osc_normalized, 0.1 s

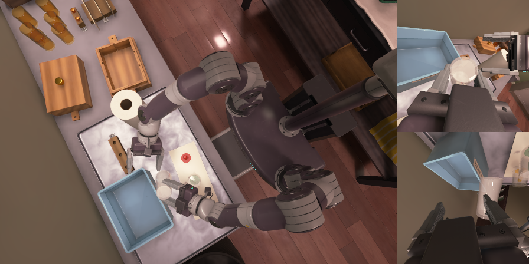R 527 -144 284, 56 57 -60, -83 39 -41, 94. L 500 -36 267, 57 -70 -43, -60 -71 36, 57. Base. Camera 358 -48 1123, -8 -13 -99, -86 51 1

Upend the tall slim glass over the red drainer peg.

[-0.007, -0.029, -0.007, -0.021, -0.006, -0.010, -1.00, -0.114, -0.057, -0.015, 0.081, -0.032, -0.042, -0.02, 0.000, 0.000, 0.000]
